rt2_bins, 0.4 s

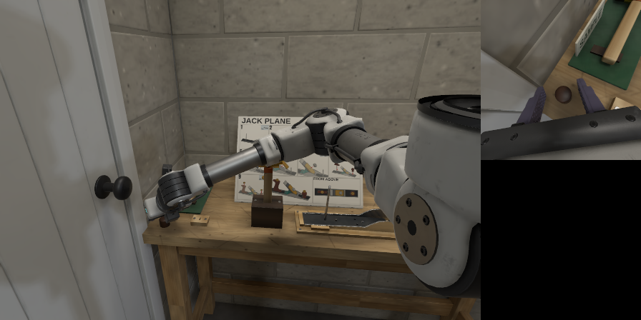R 858 104 863, 71 -2 -70, -3 -100 0, 54. Base. Camera 208 273 1294, 76 -52 -39, -57 -82 -1

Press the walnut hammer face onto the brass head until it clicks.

0 128 128 114 128 128 128 131 128 128 128
